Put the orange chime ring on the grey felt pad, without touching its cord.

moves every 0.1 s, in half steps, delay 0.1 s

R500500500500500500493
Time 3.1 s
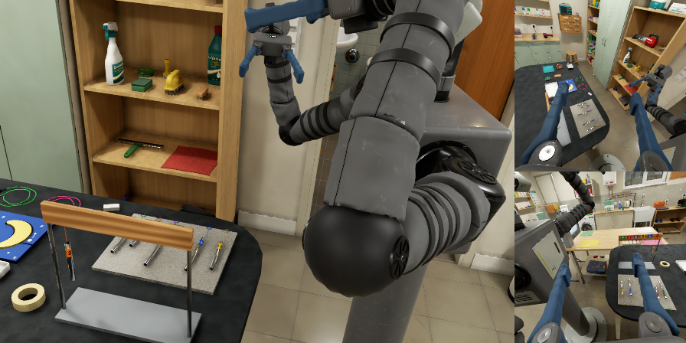C530 R511590519498523403400496501124e537654586 L507540438433536565570500571124e525574341

R491508491500502500500
R474520475500506500483
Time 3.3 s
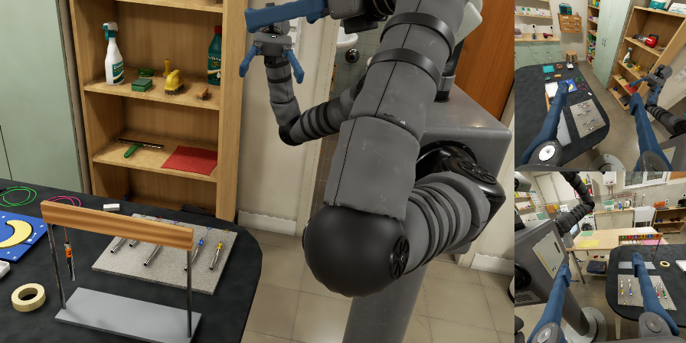C530 R511590519498523403400496501124e537654586 L507540438433536565570500571124e525574341

R454536453500510498500
R440548438500514498489
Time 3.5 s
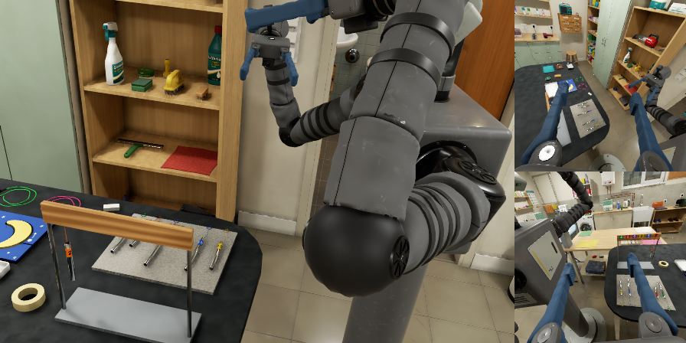C530 R509591517497523403400496503107e537655585 L507540438433536565570501571124e525574341

R427558424500516498500
R420564418502518500488e501540454
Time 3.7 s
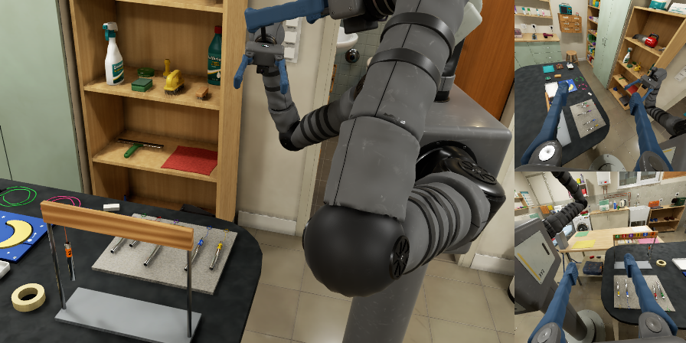C530 R504596511493523403400497506096e537658583 L507540438433536565570501571124e525574341

R414568413502518500500e497540447
R412570413502520500489e497540445
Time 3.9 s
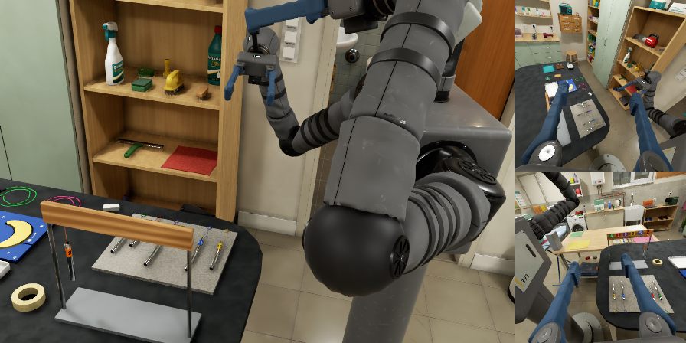C530 R497601504489523403401497511084e537661579 L507540438433536565570501571124e525574341

R412570413500520498500e497538445
R412570413500520498489e498536443
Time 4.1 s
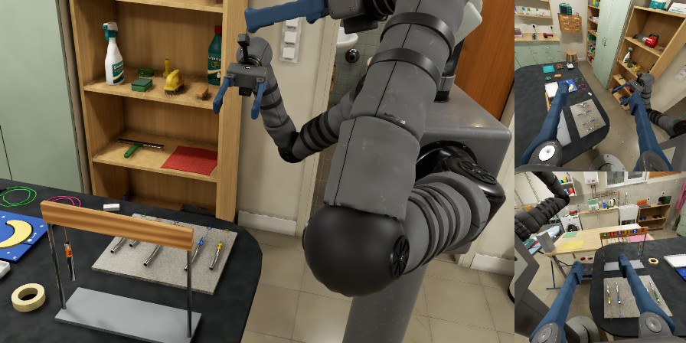C530 R489607497484524404401497516073e537664575 L507540438433536565570501571124e525574341

R413568411502520498500e496534441
R413570411502520500489e494532437
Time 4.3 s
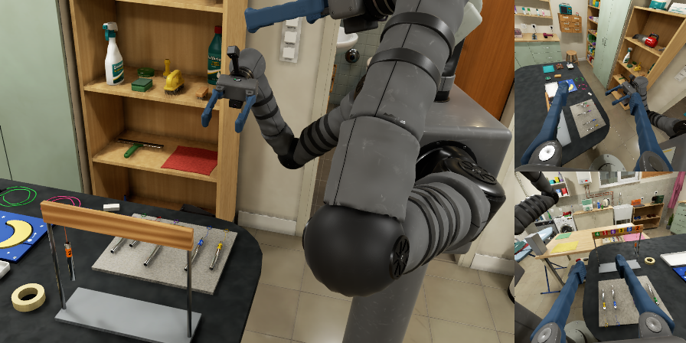C530 R482613490479524405402498521062e537667570 L507540438433536565570501571124e525574341

R413570411502520500500e495530433
R412570413502520500489e495530431
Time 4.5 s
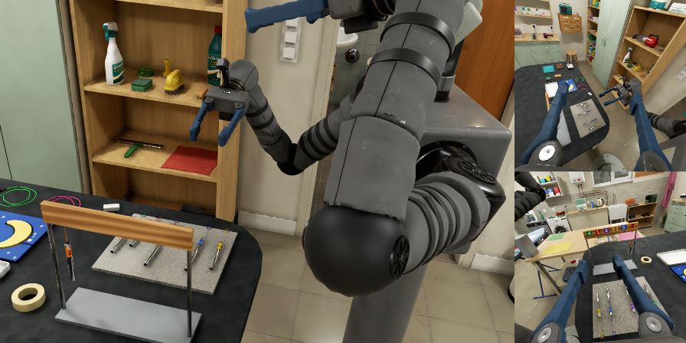C530 R475618482474524406403498526051e536670565 L507540438433536565570501571124e525574341

R412570413502522498500e495528427
R412570413502522498494e496524423
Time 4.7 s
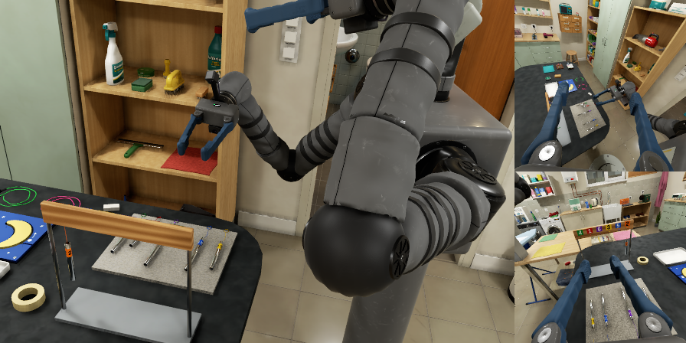C530 R467624475470525408405498531040e535672559 L507540438433536565570501571124e525574341

R413570411500522498500
R413570411502520498500
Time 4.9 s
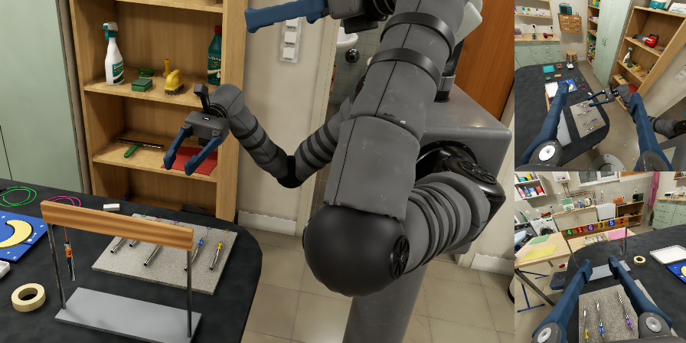C530 R460630468464525410407499536034e534674553 L507540438433536565570501571124e525574341

R415570411502522498500
R415570411502522500500e497514407
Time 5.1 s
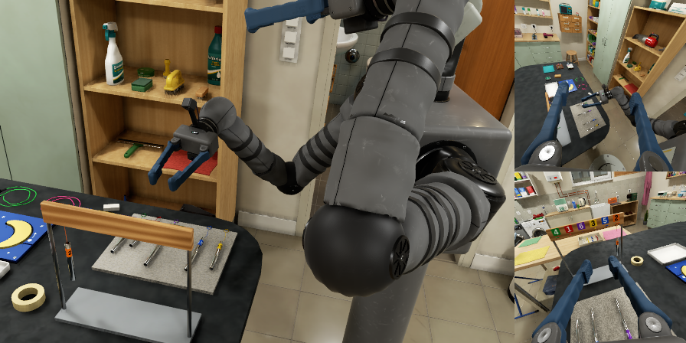C530 R453636460460526412409500541034e534676546 L507540438433536565570501571124e525574341

R415570411502524500500e502514402
R415572411502524498500e502508398
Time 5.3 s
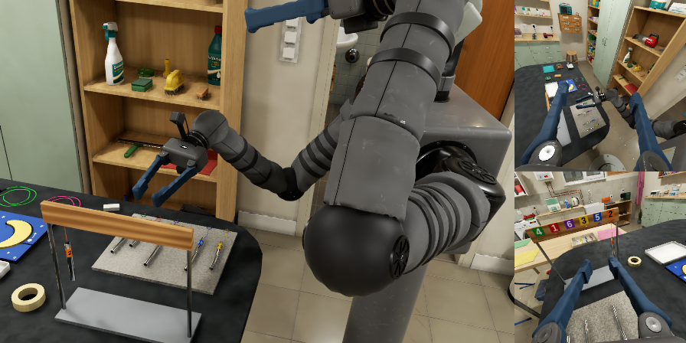C530 R445641453455526415412500547034e533677539 L507540438433536565570501571124e525574341

R416570413502524498500e502504400
R422566418500524498500e502498400
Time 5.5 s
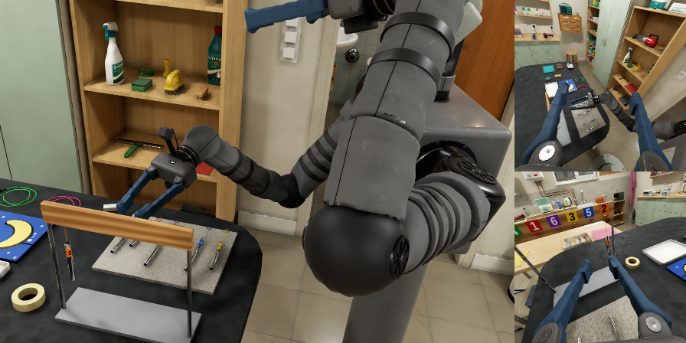C530 R438647446450527418415500552034e533677531 L507540438433536565570501571124e525574341

R433556429502520500500e503494414
R446546442502514500500
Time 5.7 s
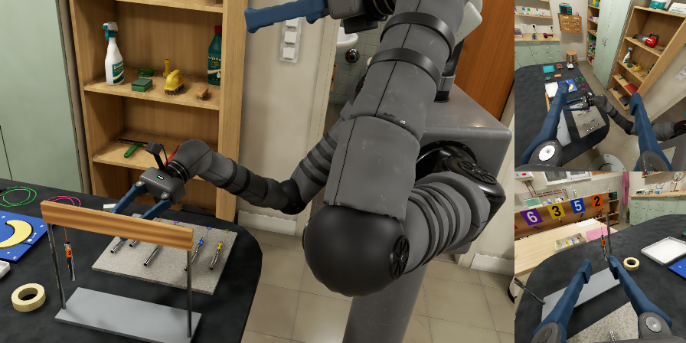C530 R432653439445527421418500557034e533677523 L507540438433536565570501571124e525574341

R464532460502510500500
R480518478
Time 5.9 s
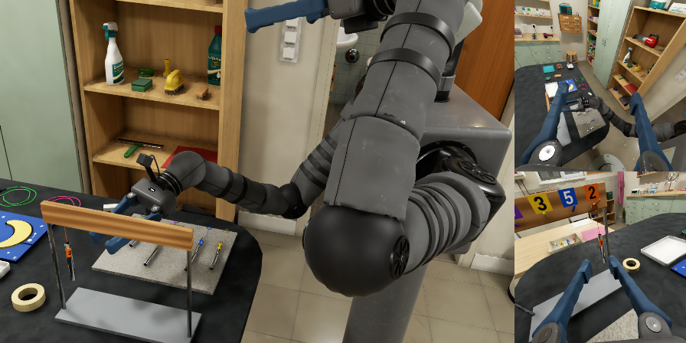C530 R427656434442527423420500560034e533677517 L507540438433536565570501571124e525574341

hold
hold
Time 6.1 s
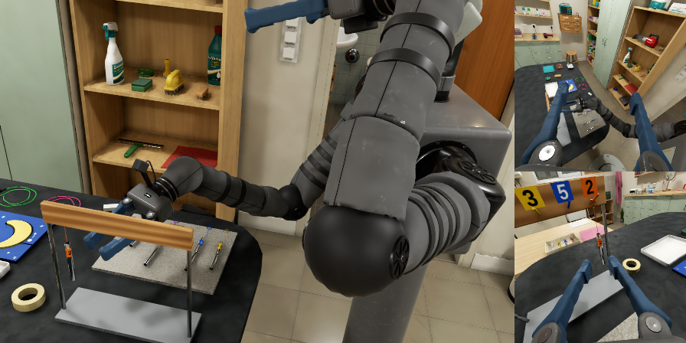C530 R426658432441527424421500561034e532676514 L507540438433536565570501571124e525574341

hold
R489512489500500500495e491494505
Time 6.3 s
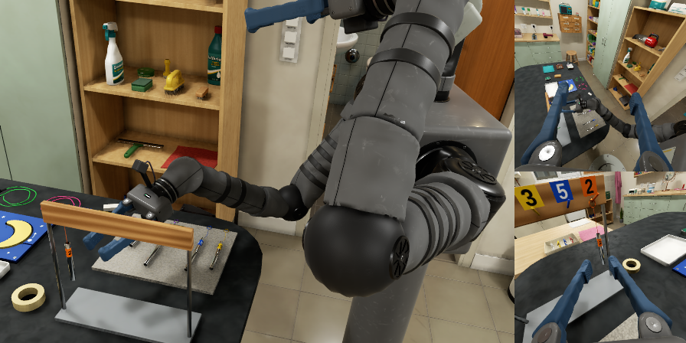C530 R426658432441528424421500562034e532676514 L507540438433536565570501571124e525574341

R480524478498500500490e481490506
R469534467
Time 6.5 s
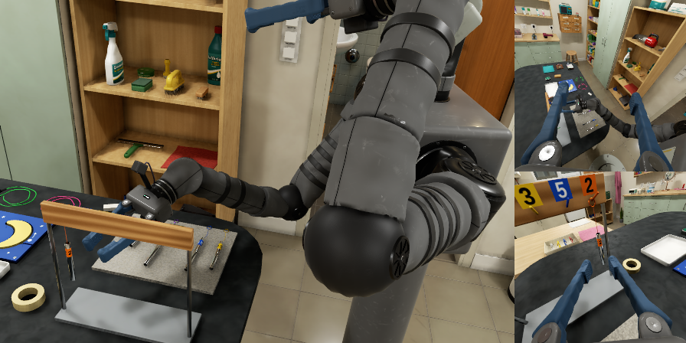C530 R425659431441528424421500562034e532676514 L507540438433536565570501571124e525574341

R466538460
R466532456e474478483
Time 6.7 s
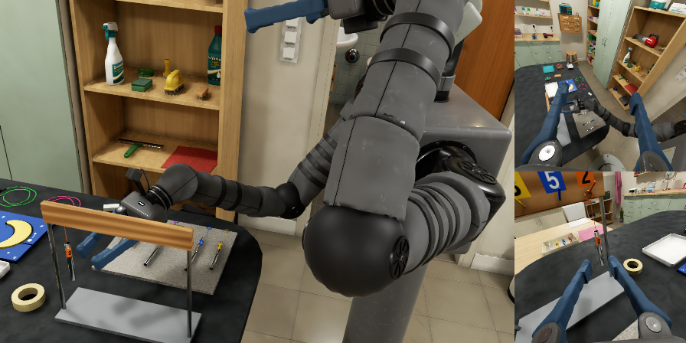C530 R422662428441527424421500562029e530675514 L507540438433536565570501571124e525574341

R470526461e469476491
R475518469
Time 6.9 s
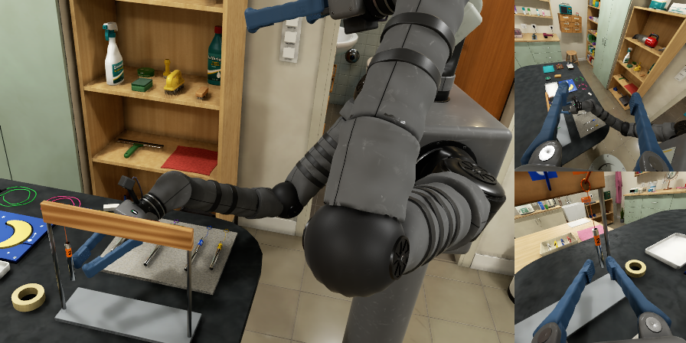C530 R419664424441527424421500561024e529673512 L507540438433536565570500571124e525574341

R482512478
hold
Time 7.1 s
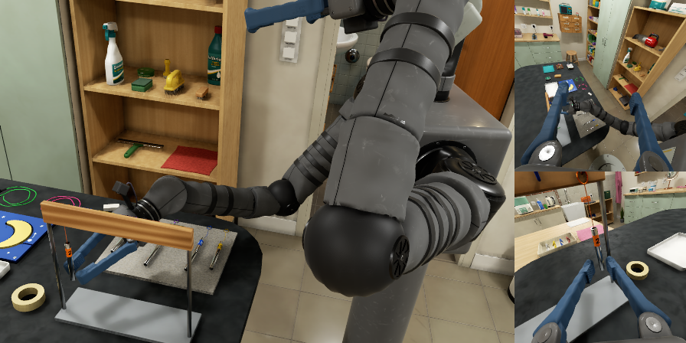C530 R417666422441527424421500562024e526671512 L507540438433536565570501571124e525574341

hold
hold
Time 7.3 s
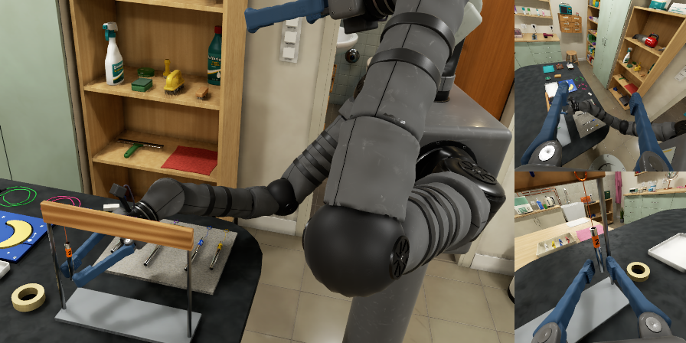C530 R416666421441527424421500562024e525670511 L507540438433536565570501571124e525574341

R500500500500500498476
hold
hold
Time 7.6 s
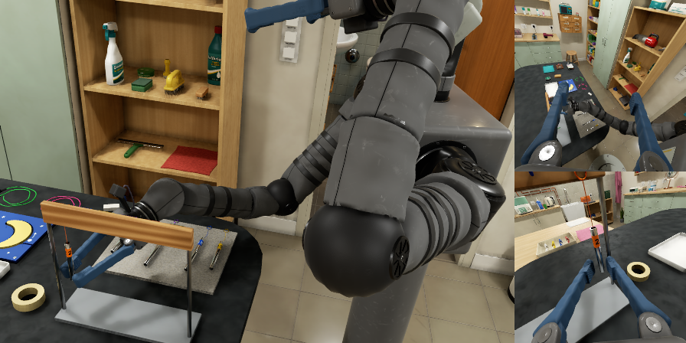C530 R416666421441527424421501562024e525670511 L507540438433536565570500571124e525574341

hold
hold
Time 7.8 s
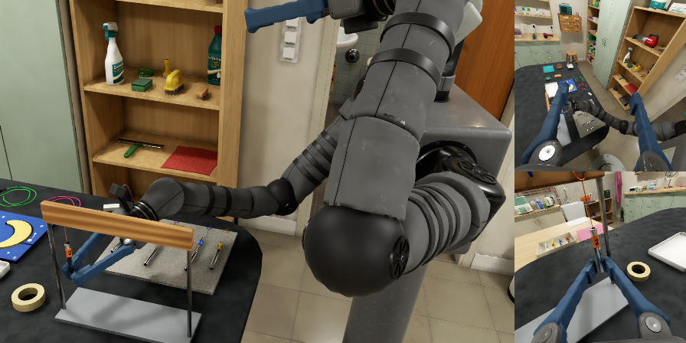C530 R416666421441528424421501562009e525670511 L507540438433536565570500571124e525574341

hold
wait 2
R504498517512498497500
